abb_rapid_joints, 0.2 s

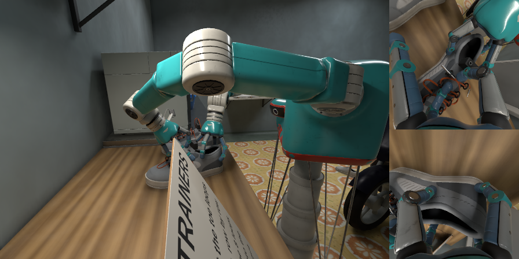R joints 88 3 -76 80 -103 63 102, 370 196 62, 8 41 -91, -99 12 -3, 83, tips 0 -50 123, 55 0 123, 0 47 123, -56 0 123. L joints 94 58 -106 77 -34 84 -117, 439 249 100, -50 -39 -78, -58 -52 63, 13, tips 0 14 112, 97 0 108, 0 -13 112, -94 0 111. Torso joints 456. Base. Camera 207 803 364, 31 -90 -30, -95 -32 -3
T_ROB_R: MoveAbsJ [88.4,3.4,-75.9,80.2,-102.7,63.2,101.7], vmax, fine, tool0;
T_ROB_R: g_MoveTo 83.3;
T_ROB_R: Set_thumb [0.0,-49.6,123.1];
T_ROB_R: Set_index [55.4,0.0,122.8];
T_ROB_R: Set_middle [0.0,47.1,123.2];
T_ROB_R: Set_ring [-56.3,0.0,123.0];
T_ROB_L: MoveAbsJ [93.7,58.0,-106.0,77.5,-33.6,84.1,-117.2], vmax, fine, tool0;
T_ROB_L: g_MoveTo 13.4;
T_ROB_L: Set_thumb [0.0,14.0,111.9];
T_ROB_L: Set_index [96.7,0.0,108.2];
T_ROB_L: Set_middle [0.0,-12.8,111.5];
T_ROB_L: Set_ring [-93.5,0.0,111.0];
Set_torso [456.2];
Set_base [0.0,0.0,0.0];

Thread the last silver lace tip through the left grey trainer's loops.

T_ROB_R: MoveAbsJ [88.1,3.5,-75.7,79.9,-102.5,62.8,101.4], vmax, fine, tool0;
T_ROB_R: g_MoveTo 68.3;
T_ROB_R: Set_thumb [1.0,-20.6,117.2];
T_ROB_R: Set_index [8.4,1.0,111.8];
T_ROB_R: Set_middle [10.0,1.3,107.0];
T_ROB_R: Set_ring [-20.4,2.0,119.0];
T_ROB_L: MoveAbsJ [93.7,58.0,-106.1,78.1,-33.9,83.7,-117.0], vmax, fine, tool0;
T_ROB_L: g_MoveTo 3.2;
T_ROB_L: Set_thumb [0.0,8.0,112.0];
T_ROB_L: Set_index [96.6,0.0,108.4];
T_ROB_L: Set_middle [0.0,-7.8,111.4];
T_ROB_L: Set_ring [-96.4,0.0,108.2];
Set_base [0.2,0.0,0.0];
